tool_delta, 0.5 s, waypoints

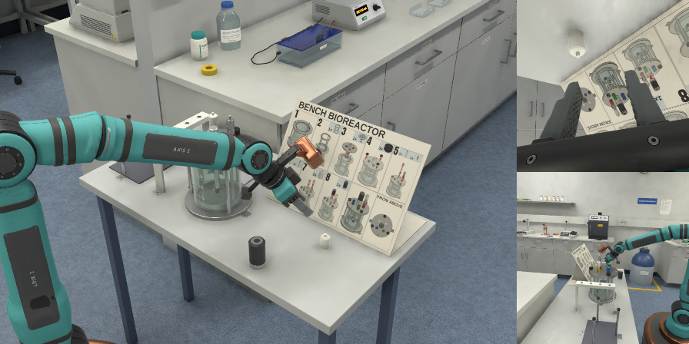R 90 951 1289, 58 79 17, -28 -1 96, 46. Camera 1072, -1 55 84, 100 3 0

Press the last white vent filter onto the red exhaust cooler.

R513466561506497506500
